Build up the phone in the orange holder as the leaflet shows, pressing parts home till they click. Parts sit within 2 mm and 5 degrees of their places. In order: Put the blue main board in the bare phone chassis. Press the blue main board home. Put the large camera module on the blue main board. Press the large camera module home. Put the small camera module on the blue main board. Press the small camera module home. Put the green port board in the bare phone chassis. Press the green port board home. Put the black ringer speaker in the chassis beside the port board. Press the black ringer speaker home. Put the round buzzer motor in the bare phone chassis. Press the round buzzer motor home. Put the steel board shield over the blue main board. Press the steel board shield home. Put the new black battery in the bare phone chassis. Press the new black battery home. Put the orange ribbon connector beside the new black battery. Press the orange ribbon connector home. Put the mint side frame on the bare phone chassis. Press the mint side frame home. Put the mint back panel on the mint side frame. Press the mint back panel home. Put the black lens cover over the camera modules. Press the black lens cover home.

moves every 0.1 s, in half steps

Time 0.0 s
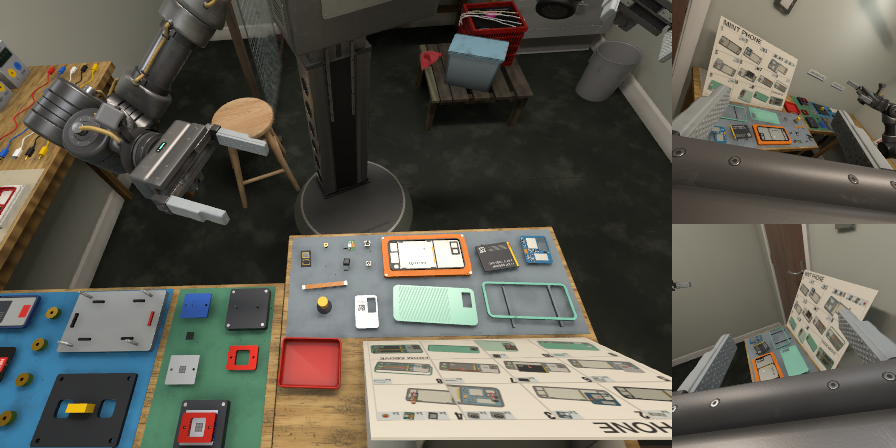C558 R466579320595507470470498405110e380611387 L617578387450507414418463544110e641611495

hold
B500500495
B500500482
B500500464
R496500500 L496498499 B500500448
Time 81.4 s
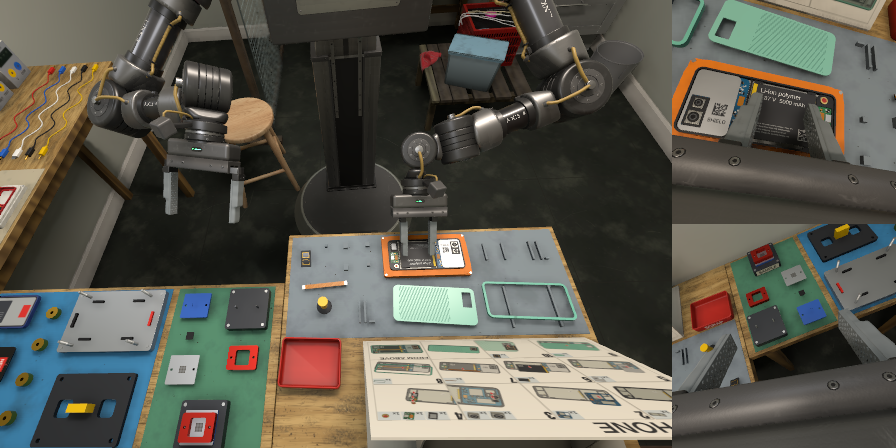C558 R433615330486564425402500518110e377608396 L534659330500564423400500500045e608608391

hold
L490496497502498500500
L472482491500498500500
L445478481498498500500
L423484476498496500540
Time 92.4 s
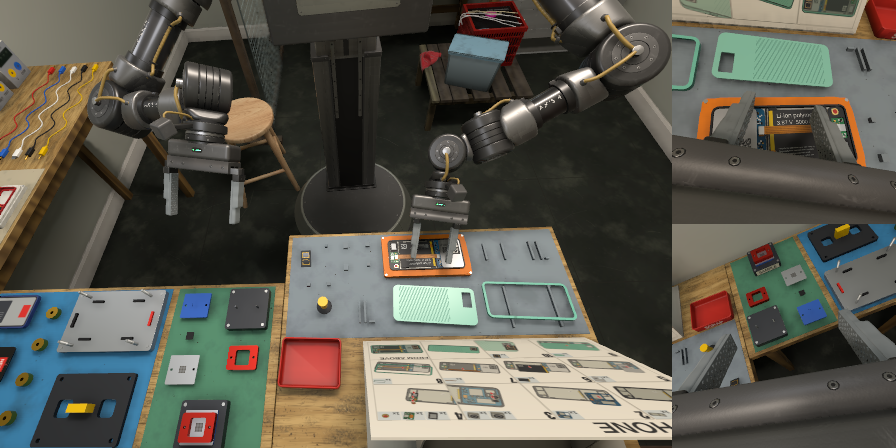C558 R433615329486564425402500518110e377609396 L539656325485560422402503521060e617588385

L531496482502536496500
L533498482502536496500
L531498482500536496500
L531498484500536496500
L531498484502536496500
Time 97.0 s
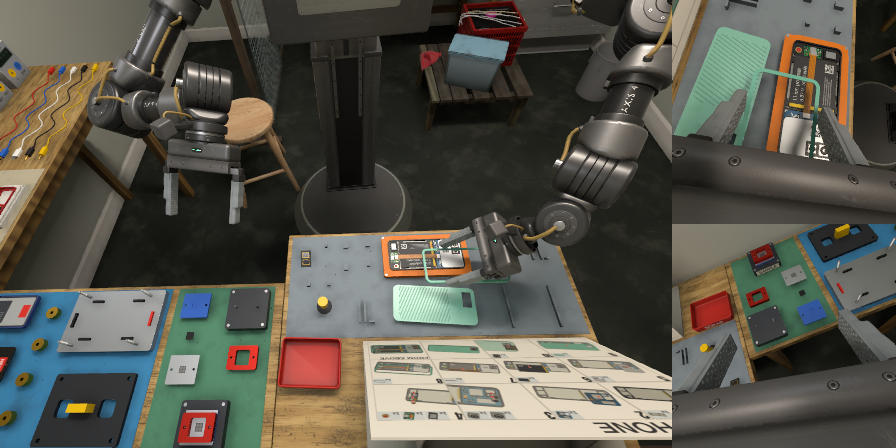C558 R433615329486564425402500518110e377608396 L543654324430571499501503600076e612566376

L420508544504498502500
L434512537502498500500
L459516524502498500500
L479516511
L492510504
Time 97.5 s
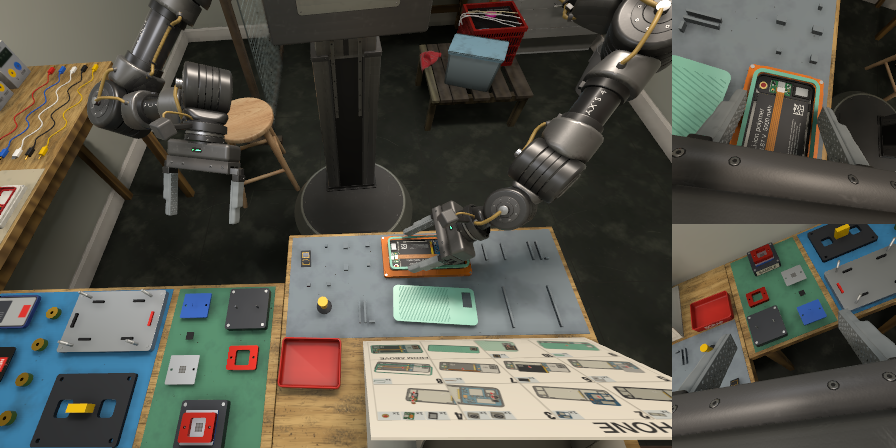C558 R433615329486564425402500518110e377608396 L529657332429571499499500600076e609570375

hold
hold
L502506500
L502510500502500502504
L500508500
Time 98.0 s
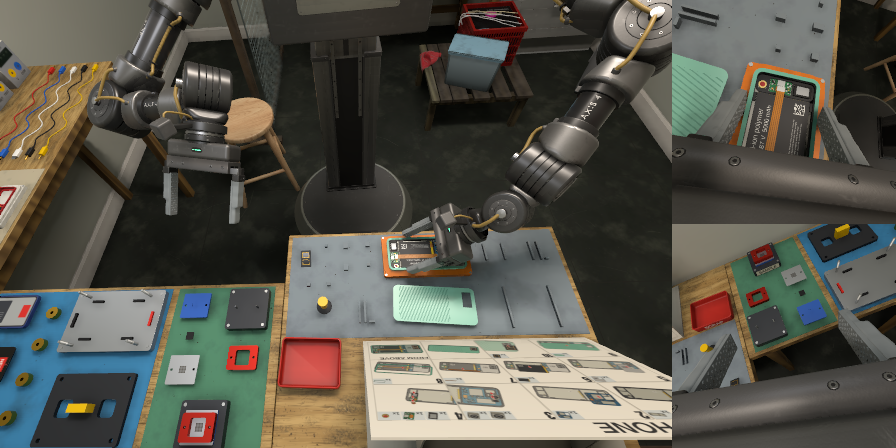C558 R433615329486564425402500518110e377608396 L528659332428570500499499600080e609571375

L500504500500500500500
hold
L500498500
L500492500
L502488500
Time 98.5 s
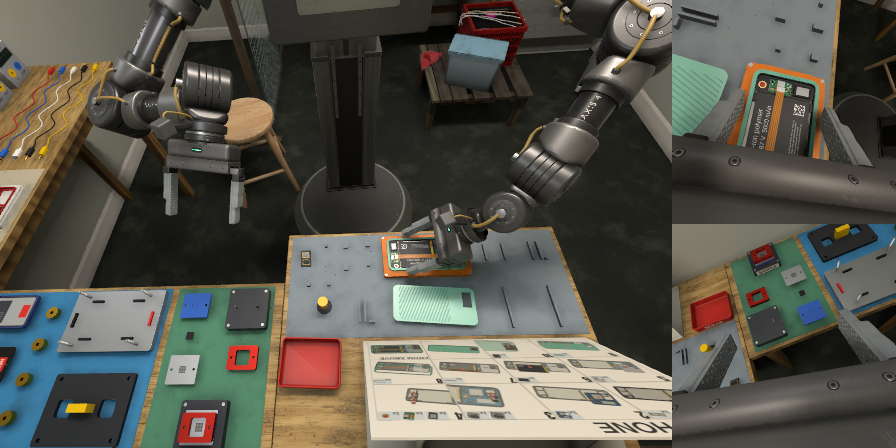C558 R433615329486564425402500518110e377608396 L528658332429570499499500600080e609571375

L502490500
hold
hold
hold
L520500501500500500489
L540500500
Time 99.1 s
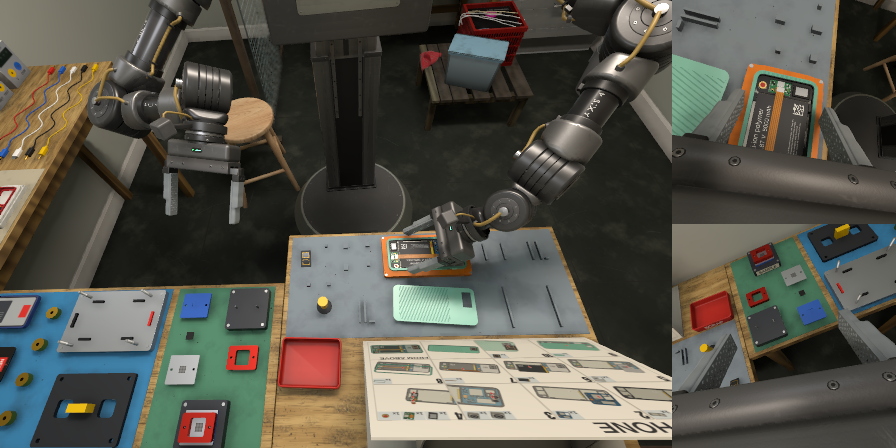C558 R433615329486564425402500518110e377608396 L528657332429570500499500600080e610570375

L544500500
L534500502
L518500501
hold
L500506500
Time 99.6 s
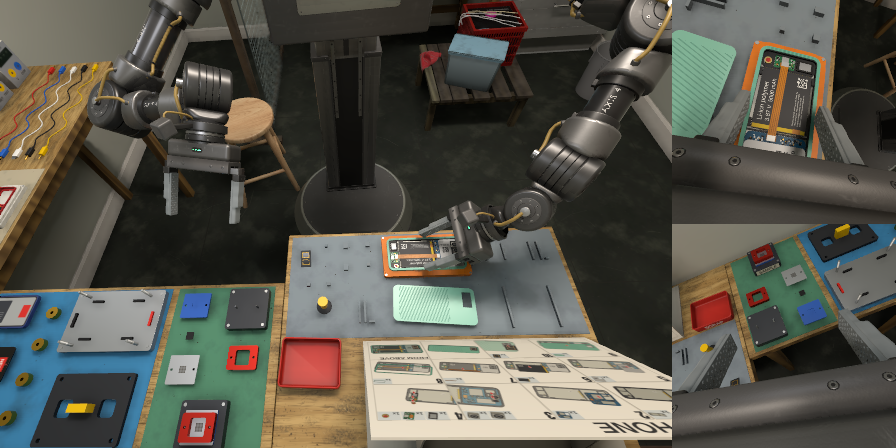C558 R433615329486564425402500518110e377608396 L537657332429570499499500600069e614569378

L500510500
L502512502
L502514502
L504518502
L504524502
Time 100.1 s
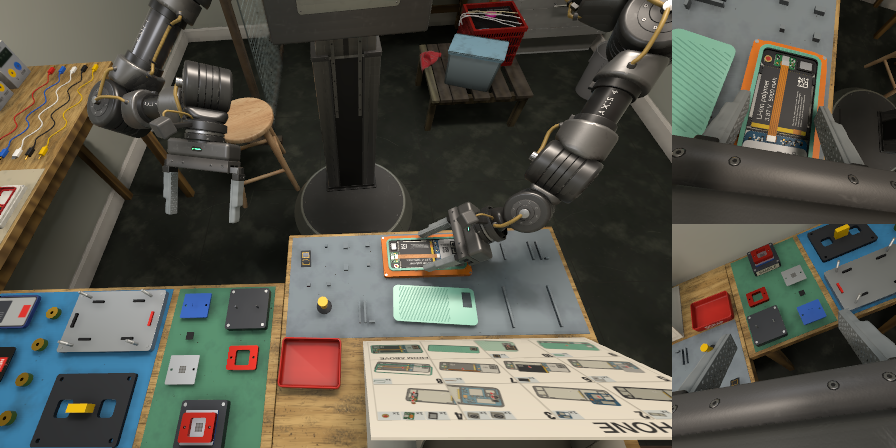C558 R433615330486564425402500518110e377608396 L537659332428569499499500600069e614571378

L504528502
L506532504
hold
L506532504
hold
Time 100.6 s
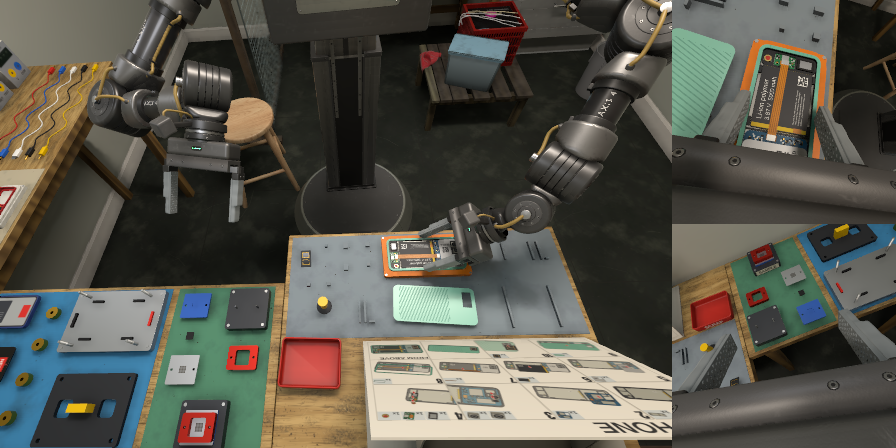C558 R433615330486564425402500518110e377608396 L537659332427568499499500600069e614571378

hold
L500508492500500496500
L499486478500502498500
L495478450498504500500
L494480426496506498517
L494494418496506496500
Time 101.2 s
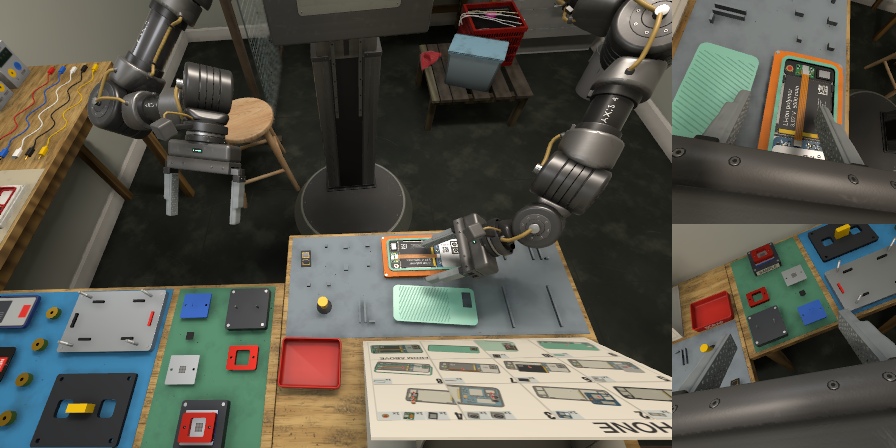C558 R433615329486564425402499518110e377609396 L537656324427568501501501600069e607570374

L494502416496506496500
L498510424496506496500
L497512440
L498514464498502498500
L499516484
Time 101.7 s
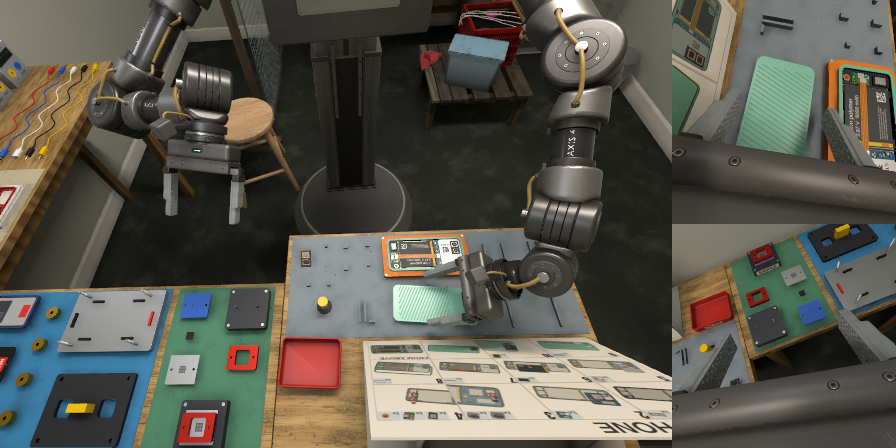C558 R433615329486564425402500518110e377608396 L536658305429571503507503600086e586577367

L500512494498500500500
hold
hold
hold
L500508502504500500500
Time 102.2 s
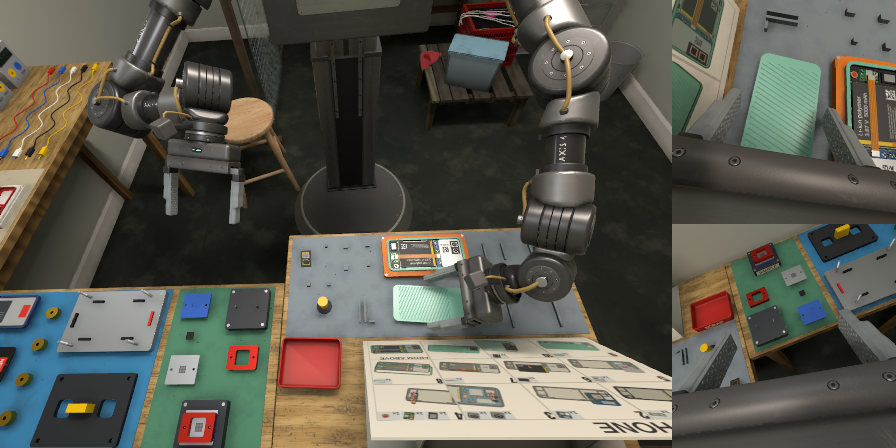C558 R433615329486564425402500518110e377608396 L536659304429571502507504600086e584579368

L498516504508500500487
L496514504
L498504500
hold
L502502500500500500497
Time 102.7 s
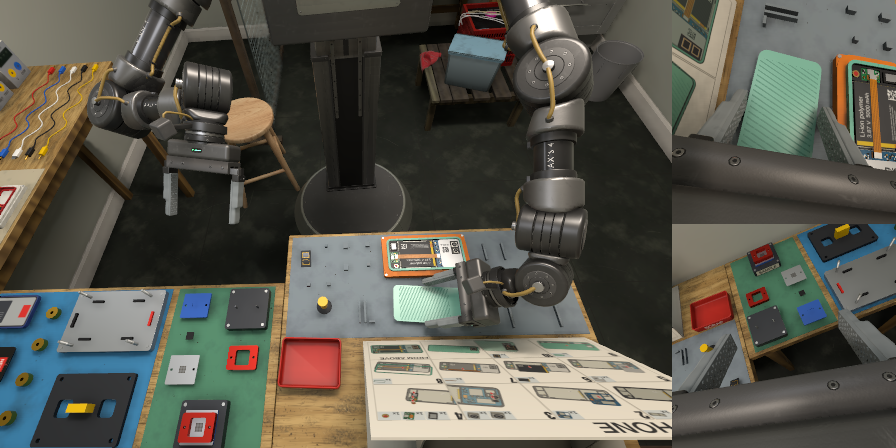C558 R433615329486564425402500518110e377608396 L535662304429570505507500600075e580583368

hold
hold
hold
hold
L500488504
L499474510500498500500
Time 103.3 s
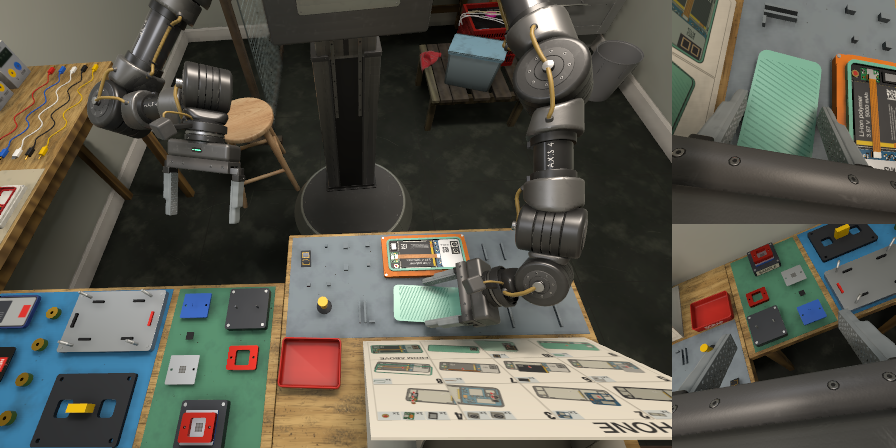C558 R433615329486564425402500518110e377608396 L535661305429570505507500600075e581582368

L502464532500496500500
L505464560500496500500
L508472583500494502500e614456532
L507484595500494502500e608480542
L505498586500494500500
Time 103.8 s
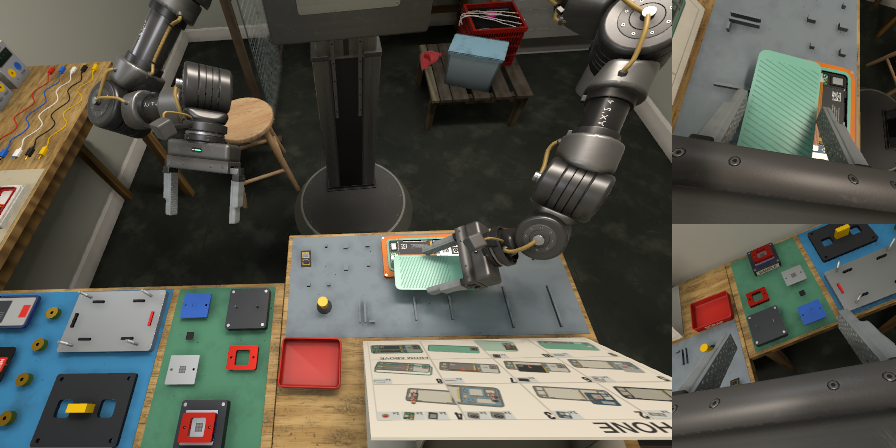C558 R433615329486564425402500518110e377608396 L536654321429570501502500600075e607570374

L504508570502496500500
L502514544
L501516522502498500500
L499512510
L500504502500500500500
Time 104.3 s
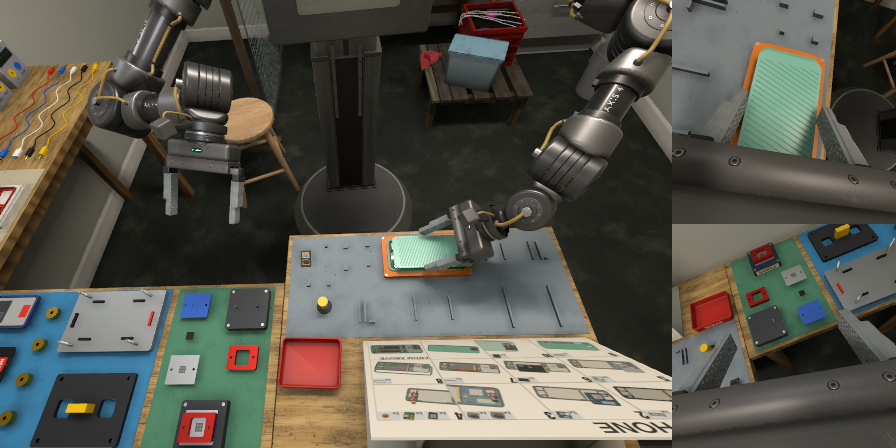C558 R433615329486564425402500518110e377608396 L537657332429570500499499600075e615571379

hold
hold
L500506500
L498512500500500500505
L498510500
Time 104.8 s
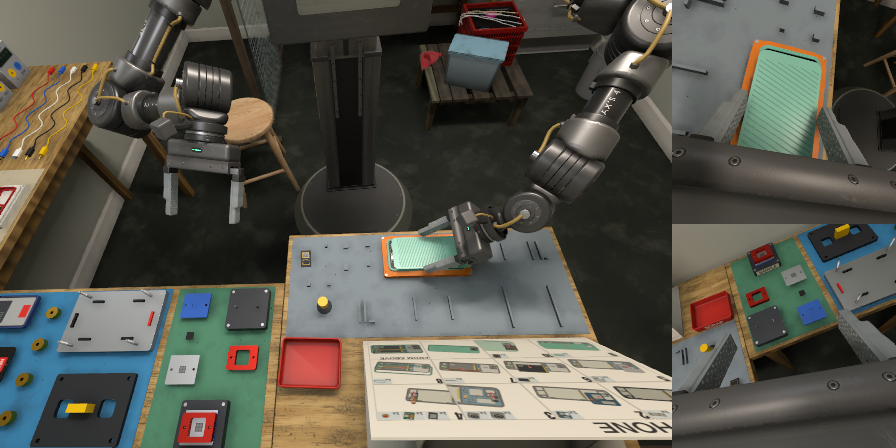C558 R433615329486564425402500518110e377608396 L537658332429570500499500600075e614572378

hold
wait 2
L500494502
L500490500
hold
hold
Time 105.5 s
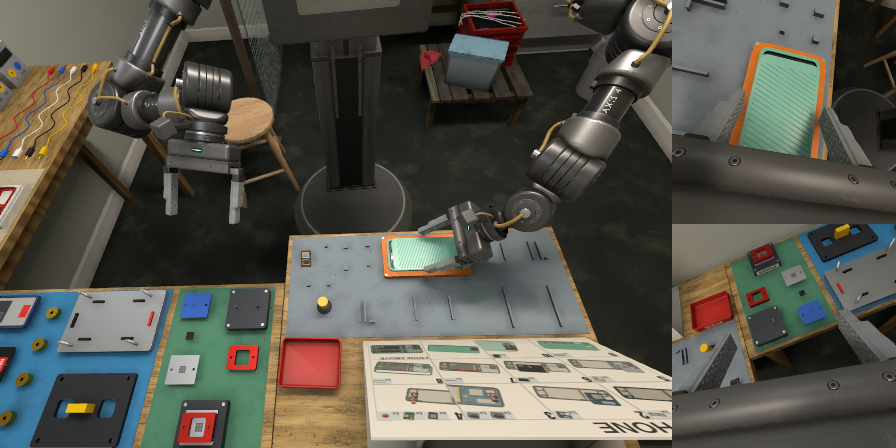C558 R433615329486564425402500518110e377608396 L537657332429570500499500600080e615571378

hold
L520500507500500500460
L543500512498500500460
L565498517500500500460
L577498520500500500460
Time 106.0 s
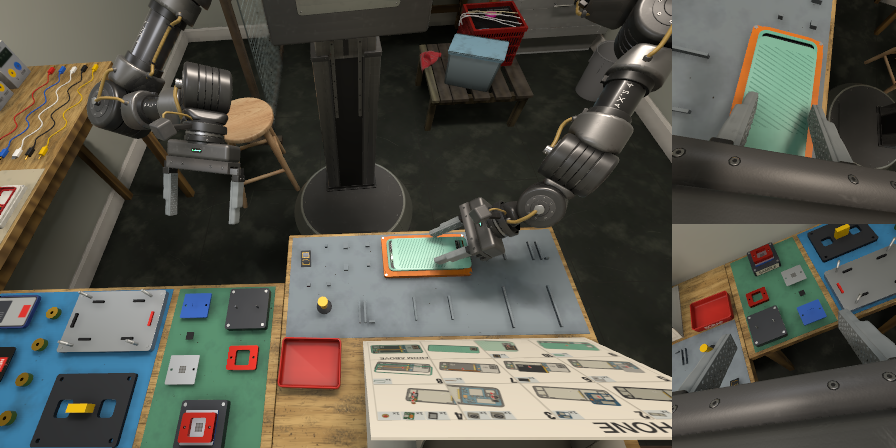C558 R433615329486564425402500518110e377608396 L545657334429570499499500600047e620570382

L575498518500500500460
L563500517500500500467
L543500512
L526498507
L514498503
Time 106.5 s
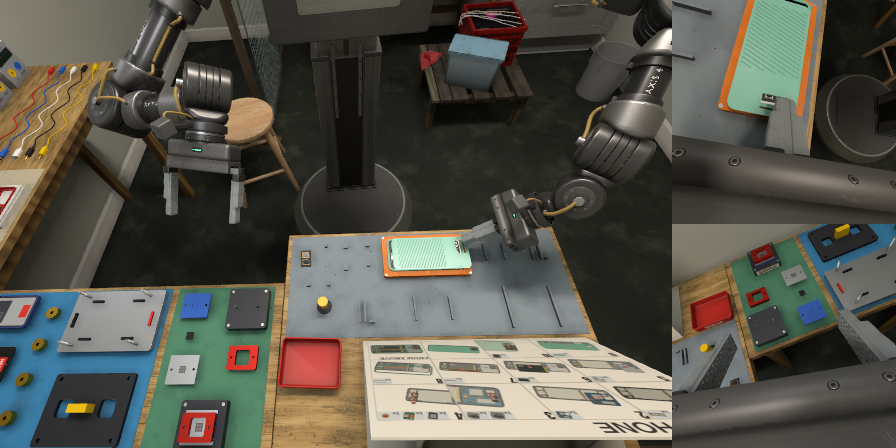C558 R433615329486564425402500518110e377608396 L559657338429570499499500600000e628568388

L504500502
L500506500
L498510500
L496508500
L494504498
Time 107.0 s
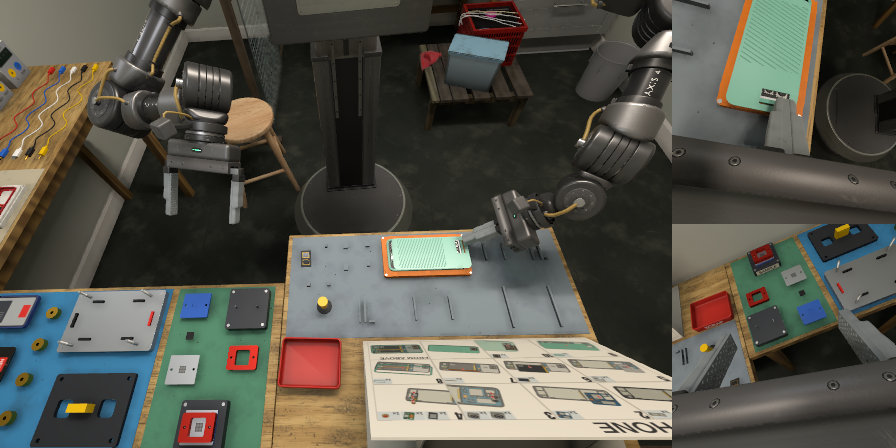C558 R433615329486564425402500518110e377608396 L560658338429570499499500600000e628569388

L494500498
L494500500
L494500500
L494500498
hold
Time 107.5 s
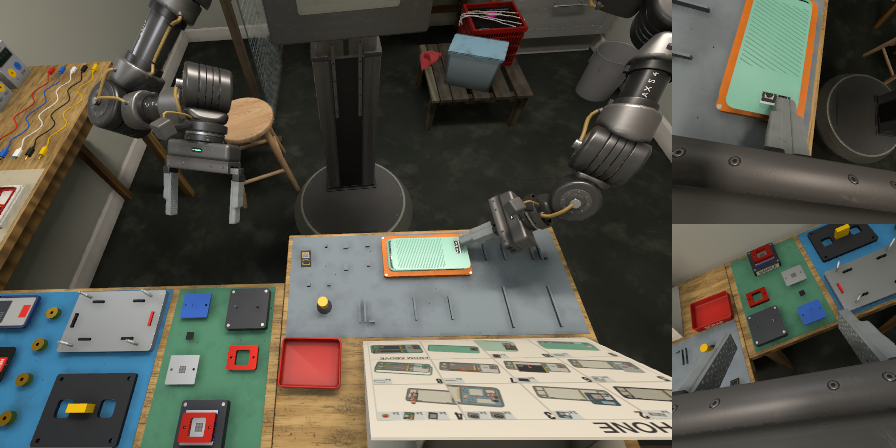C558 R433615329486564425402500518110e377608396 L558658337429570499499500600000e627569387

L498498500
L500492500
L500486500500500500540
L500488500500500500540
L500496500500500500540
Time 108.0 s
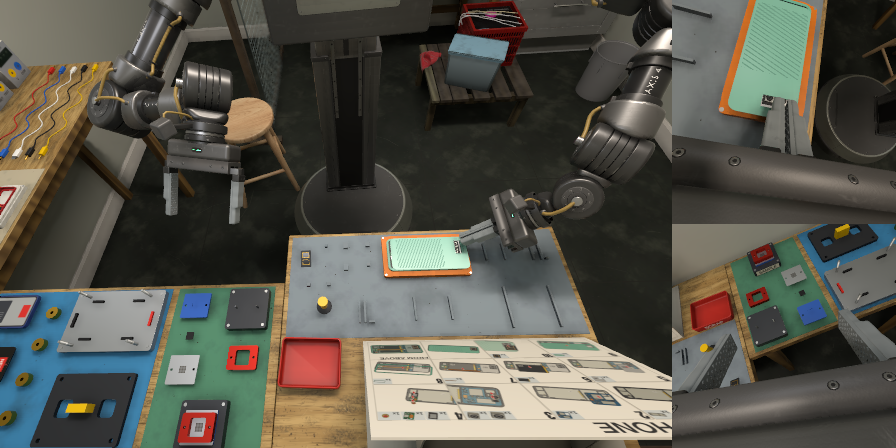C558 R433615329486564425402500518110e377608396 L558656337429570499499500600009e628568388

L500500500500500502540
L498500500500500502540
L500500500500500500532
hold
hold
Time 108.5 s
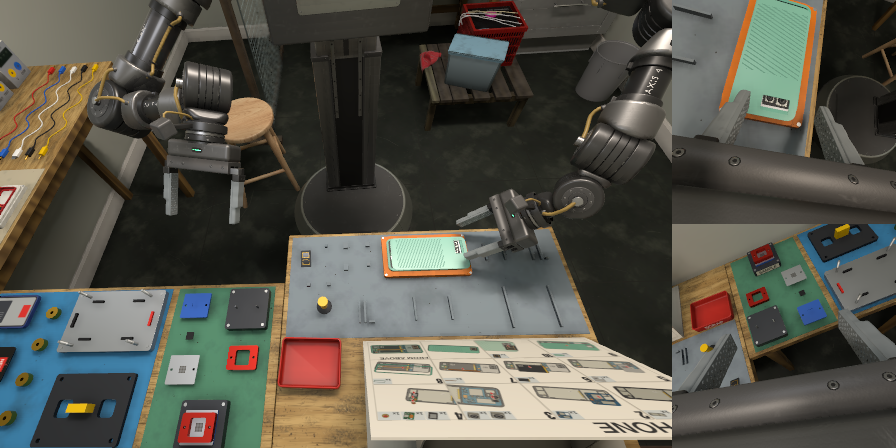C558 R433615329486564425402500518110e377608396 L558656337429570499499500600070e628568388

hold
hold
L484492495500500502500
L467484488498500504511
L447488481494502506500
L435498479494502508500
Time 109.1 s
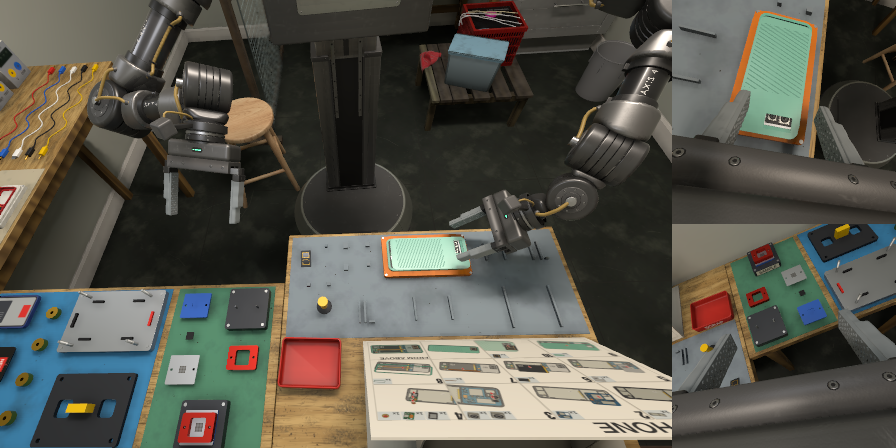C558 R433615329486564425402500518110e377608396 L552654335427568498499502600071e625569386

L447506481496500508500
L473510489
L490508497
hold
L500498500
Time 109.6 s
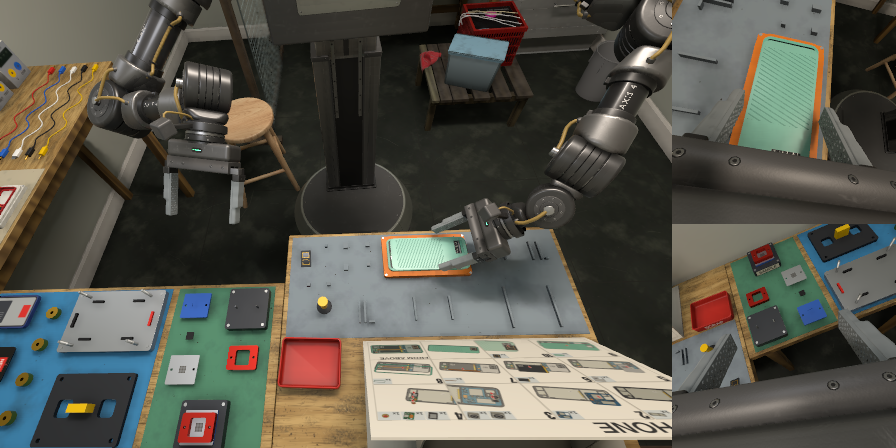C558 R433615329486564425402500518110e377608396 L544656332425566497499504600081e621573383

hold
L498500500500500502506
L490498499502500502500
L480496499504500502500
L478498499504500502500
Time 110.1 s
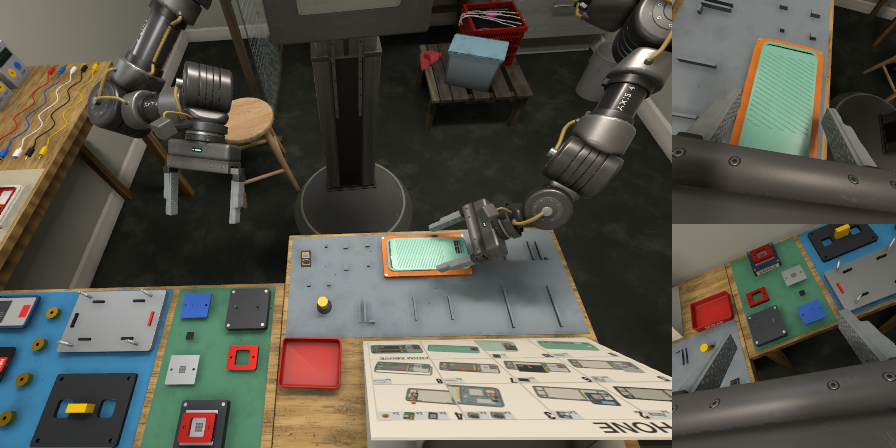C558 R433615329486564425402500518110e377608396 L542655332424565498499503600087e620573382

L484506499504500502500
L492506500
L496502500502500502500
hold
hold
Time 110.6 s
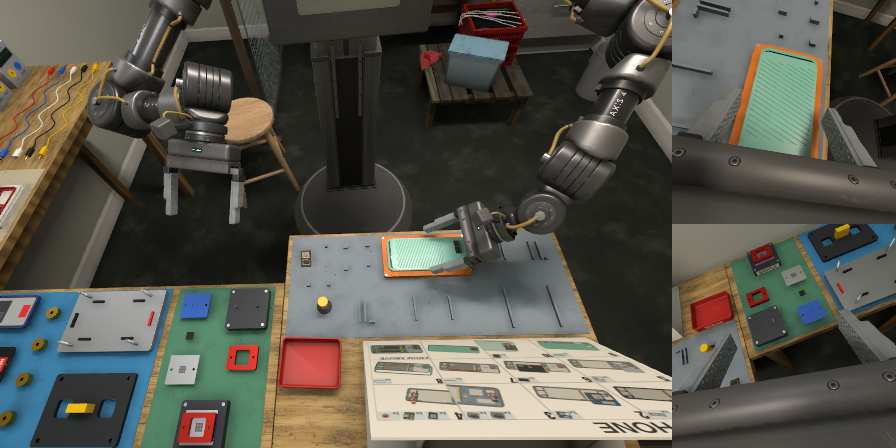C558 R433615329486564425402500518110e377608396 L539656332423563499499500600087e618574381

L496504500
L490510499
L492514500
L496512500502500500500
L498508502
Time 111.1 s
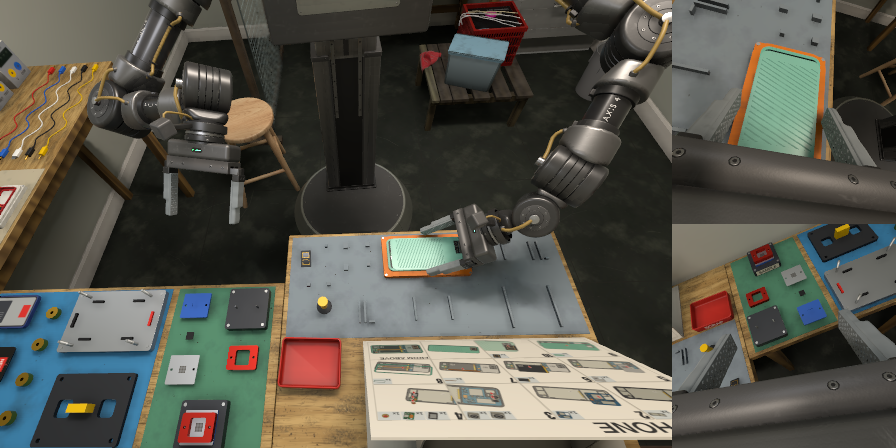C558 R433615329486564425402500518110e377608396 L538658332423563499499500600087e616576381

hold
hold
hold
L502500500500500500487
hold
L500500500
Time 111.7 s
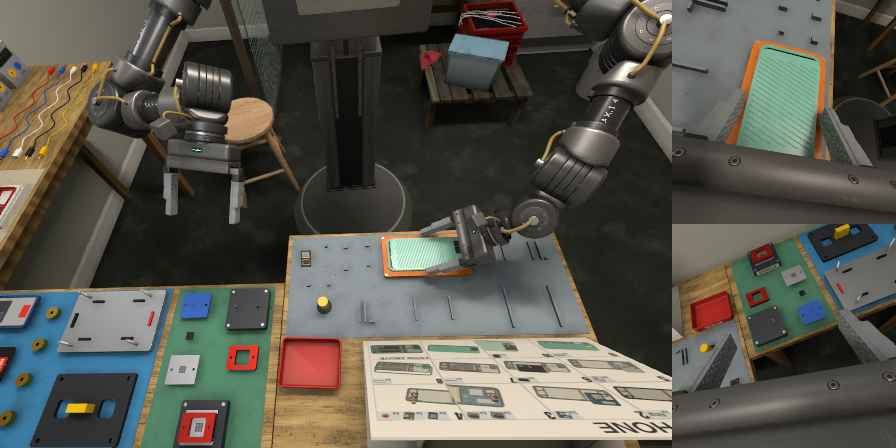C558 R433615329486564425402500518110e377608396 L538659332423563500499500600077e616577381

hold
L500500500500500500495
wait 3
L500490500
L498484500
L496486500498500498500
hold
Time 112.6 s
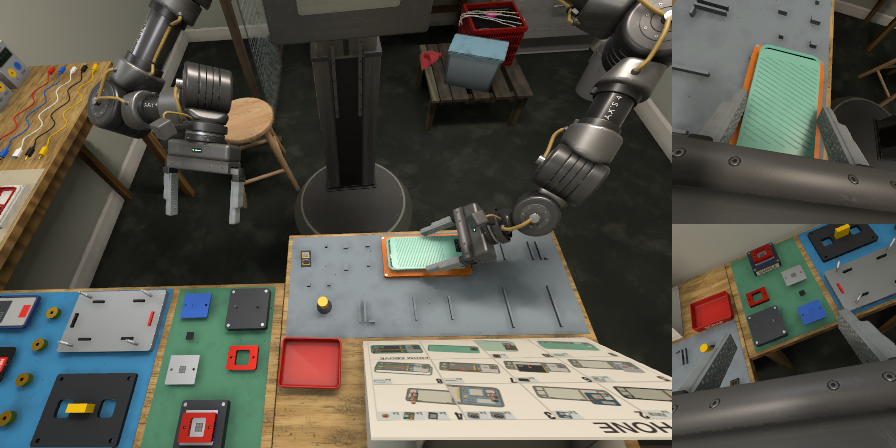C558 R433615329486564425402500518110e377608396 L537657332423564499499500600076e617575381

L500496500
L500498500
hold
hold
L500504500
L500512500500500500510
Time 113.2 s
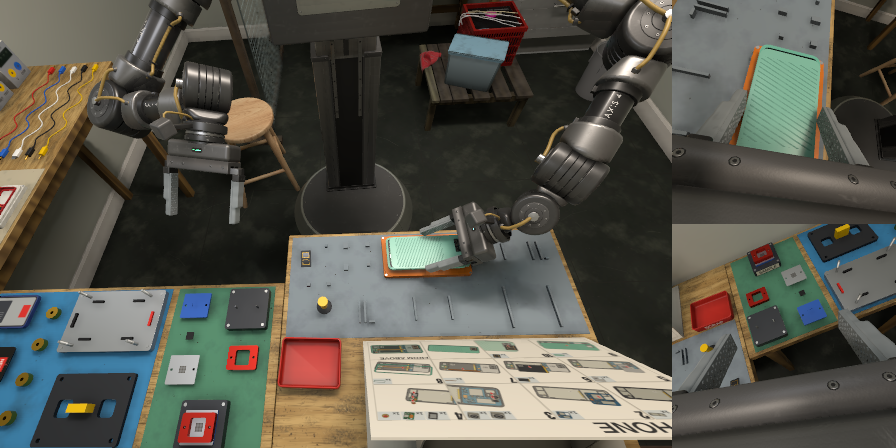C558 R433615329486564425402500518110e377608396 L537657332423564499499500600076e617575381

L500510500500500500504
hold
L500494502
L500490502
L500492500
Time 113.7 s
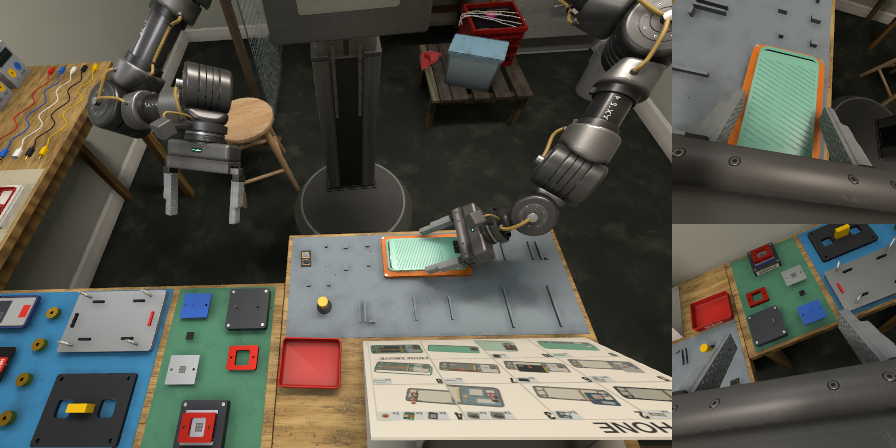C558 R433615329486564425402500518110e377608396 L537658332423564499499500600080e617575381

L500496500
hold
hold
L504502500500500500505
L506506500
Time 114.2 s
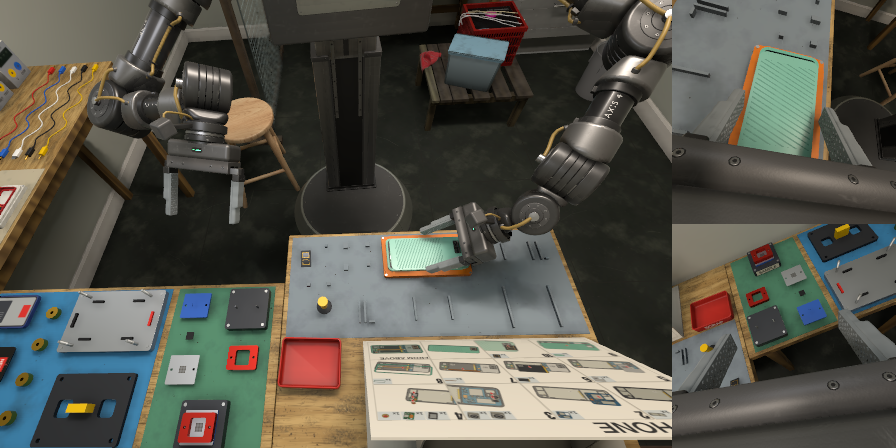C558 R433615329486564425402500518110e377608396 L538657332423564499499500600083e617575381

L506510500
L504510500
hold
hold
L500500500502500500489
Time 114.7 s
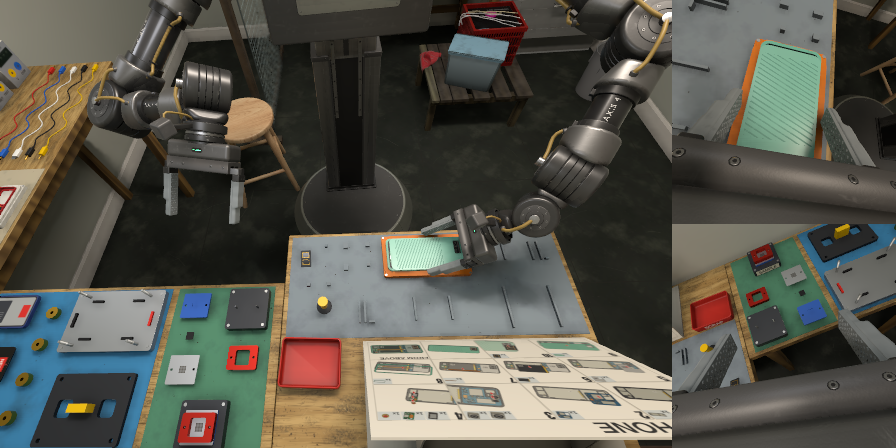C558 R433615329486564425402500518110e377608396 L538659332423564499499500600085e617576381

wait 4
L500500500500500500497
L502500500
hold
L504500500
hold
L502502500500500500506
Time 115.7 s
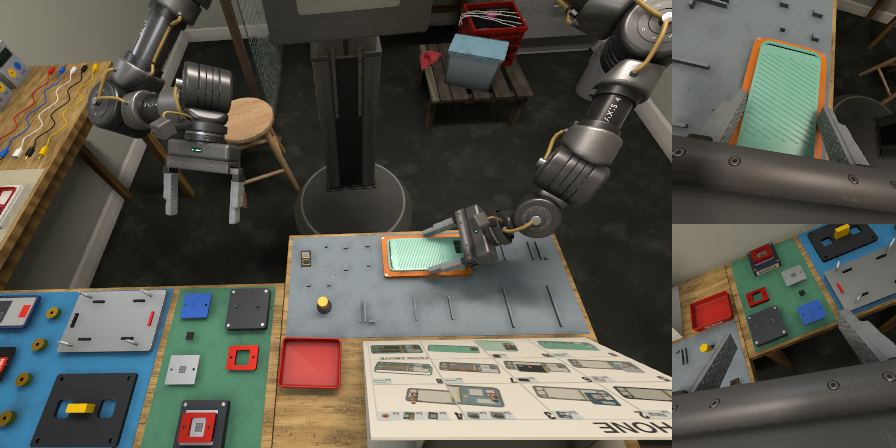C558 R433615329486564425402500518110e377608396 L539659332423564500499499600076e617576381

hold
hold
hold
hold
L500492502
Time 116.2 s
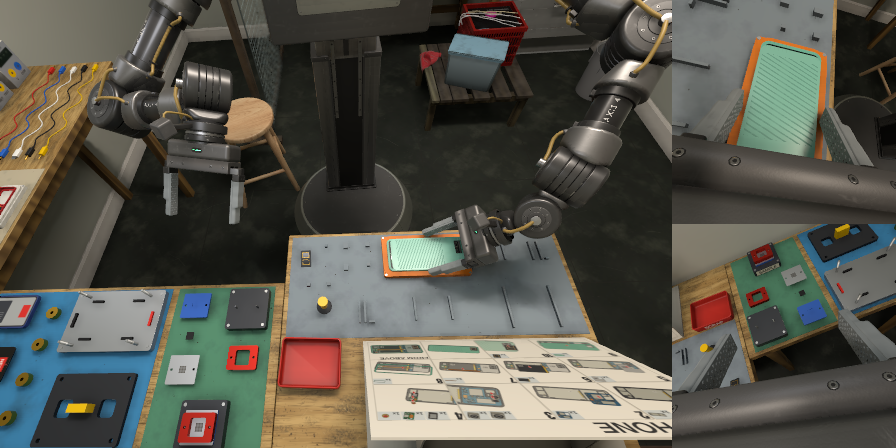C558 R433615329486564425402500518110e377608396 L539659332423564500499499600082e617576381

L500486502
L500488500
hold
hold
hold
L500498500500500500467
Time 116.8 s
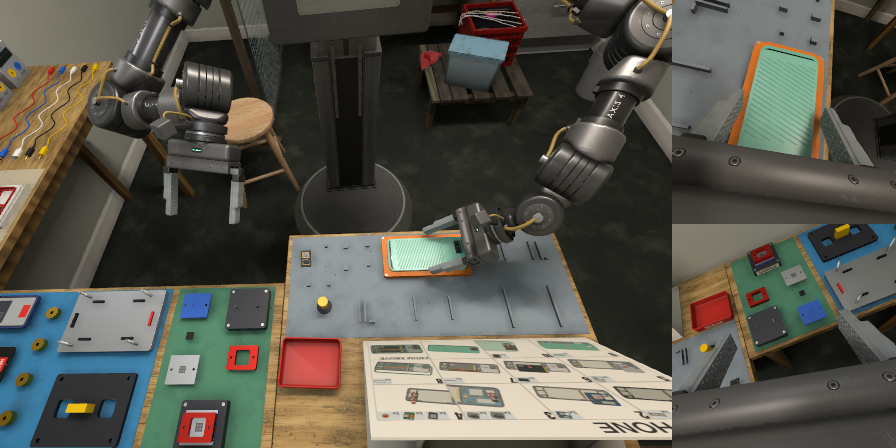C558 R433615329486564425402500518110e377608396 L539657332423564500499499600082e617575381

hold
L500500500
hold
hold
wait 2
L500502500
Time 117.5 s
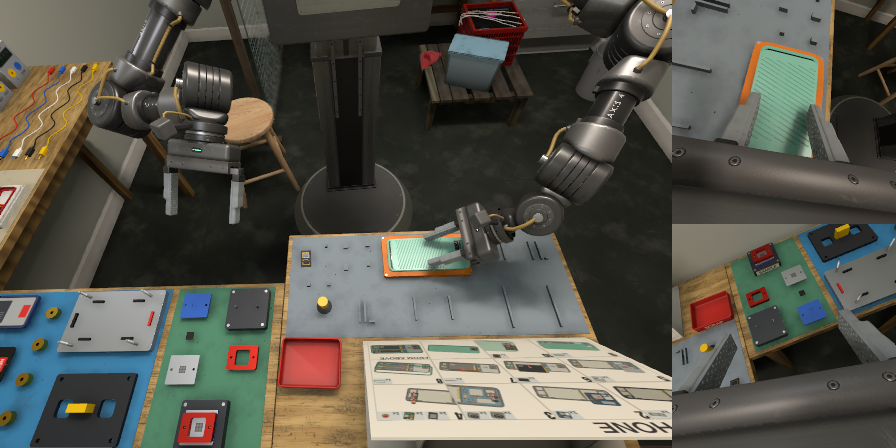C558 R433615329486564425402500518110e377608396 L539657332423564500499499600049e617575381

L500504500
L500508500
L498506500
L496502502
L494502502
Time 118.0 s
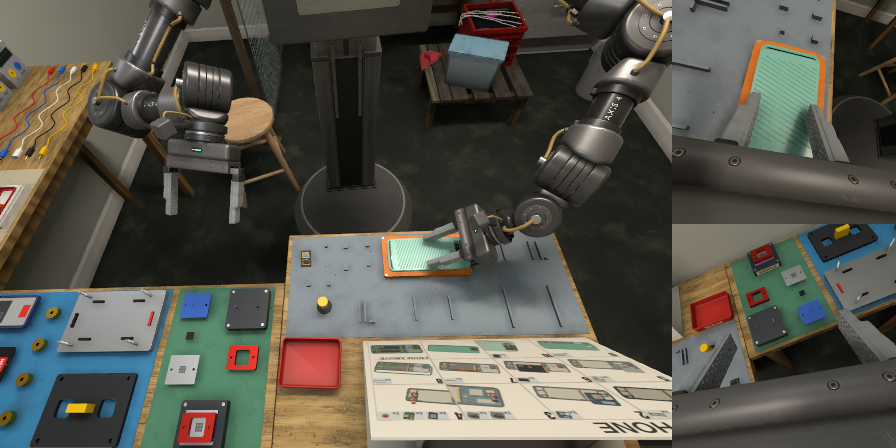C558 R433615329486564425402500518110e377608396 L539658332423564500499500600049e617576381

L494502500
L494502500
L494502502
L494502502
hold
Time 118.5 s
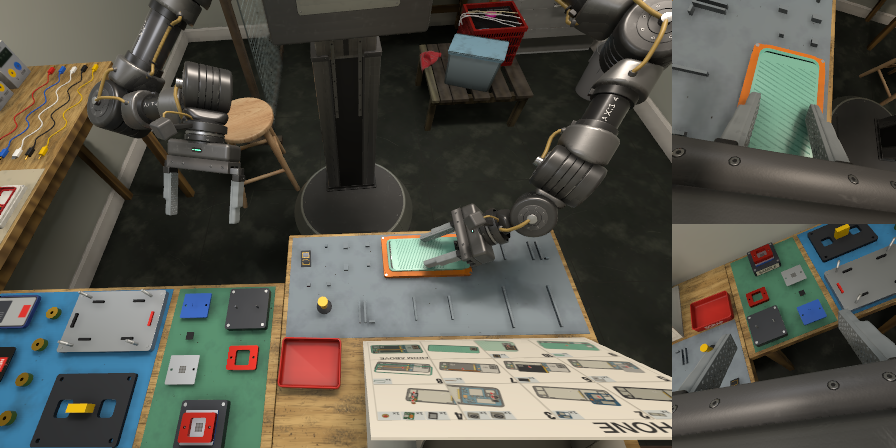C558 R433615329486564425402500518110e377608396 L537658332423564500499500600049e616576380

hold
hold
L504498500
L506494500500500498534
L504494500
L502496500500500500500
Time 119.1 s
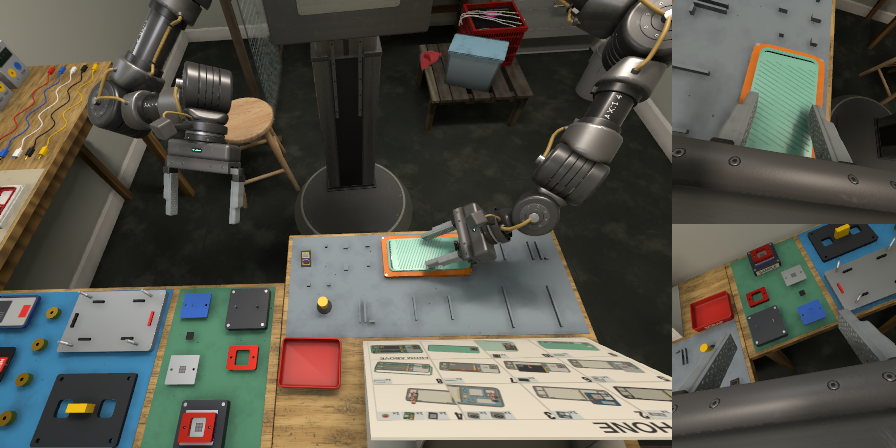C558 R433615329486564425402500518110e377608396 L538658332424565500499500600061e617575380

hold
hold
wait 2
L502502500
L504504500
L504506500
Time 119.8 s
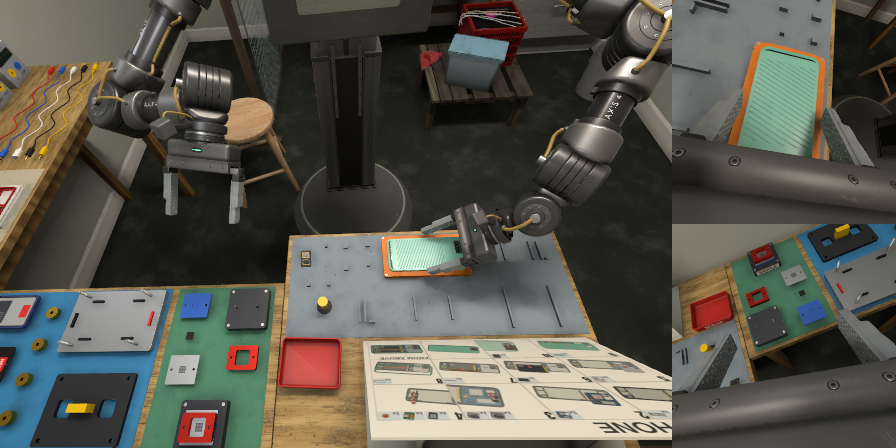C558 R433615329486564425402500518110e377608396 L538658332424564500499500600083e617575381

L502506500
hold
hold
hold
L500500500500500500490
hold
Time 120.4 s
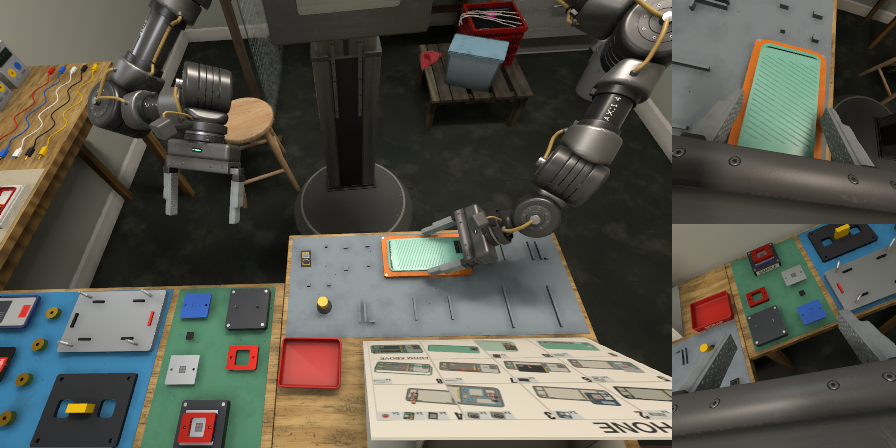C558 R433615329486564425402500518110e377608396 L539659332424564500499500600083e617576381

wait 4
L500500500500500500497
hold
hold
L500496500
L500492500
L498486500
